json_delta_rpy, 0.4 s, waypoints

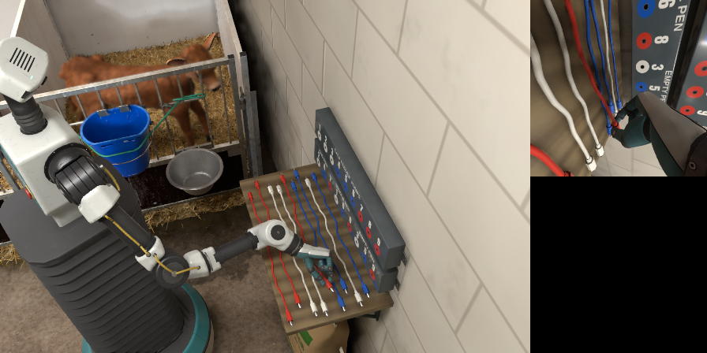R 444 -629 46, -20 -70 -69, 97 -25 -3, 0, tips 14 38 124, 17 61 126, 7 44 63, -10 41 56, -22 41 51. Base. Camera -127 -1137 1350, 40 54 -74, 76 -64 -5

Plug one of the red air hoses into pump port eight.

{"arm": {"position": {"x": 9.5, "y": 2.9, "z": 43.2}, "rotation": {"roll": 0.8, "pitch": 2.6, "yaw": 18.1}, "thumb": {"thumb_x": 3.0, "thumb_y": 17.2, "thumb_z": -6.1}, "index": {"index_x": 2.1, "index_y": -20.2, "index_z": -7.3}, "middle": {"middle_x": 0.0, "middle_y": 1.0, "middle_z": -1.2}, "ring": {"ring_x": 0.0, "ring_y": 2.0, "ring_z": 0.0}, "little": {"little_x": 0.2, "little_y": 0.7, "little_z": -0.5}}}
